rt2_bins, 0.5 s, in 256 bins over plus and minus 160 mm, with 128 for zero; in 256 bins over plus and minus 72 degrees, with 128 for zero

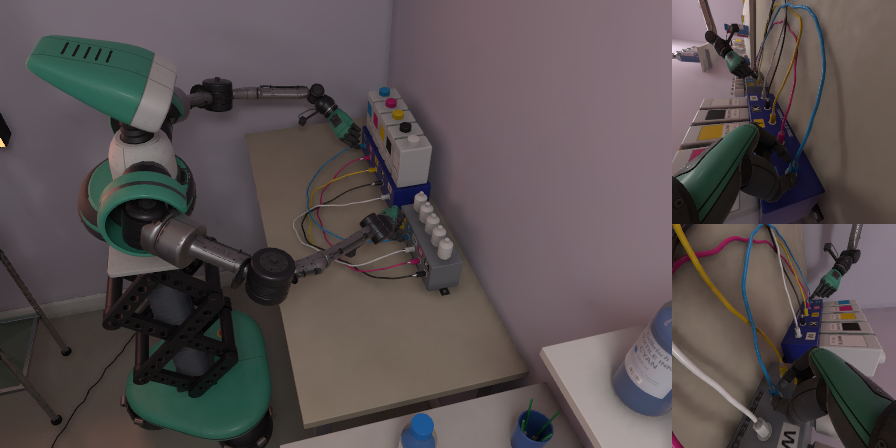R 666 -120 60, 67 1 -74, -2 100 0, 5, tips 17 33 124, 15 61 126, 7 45 63, -10 43 56, -22 42 51. L 667 342 59, 71 -3 -70, 5 100 0, 7, tips 16 -32 124, 19 -61 126, 7 -45 62, -10 -43 55, -22 -42 51. Base. Camera 237 -1101 1138, 17 69 -70, 97 -24 -1

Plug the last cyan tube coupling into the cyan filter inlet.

0 84 118 183 128 128 128 201 127 120 129 128 135 128 127 127 135 128 126 134 128 127 133 84 139 183 128 128 128 201 128 136 128 125 121 127 127 130 137 128 130 134 128 129 132 128 128 128
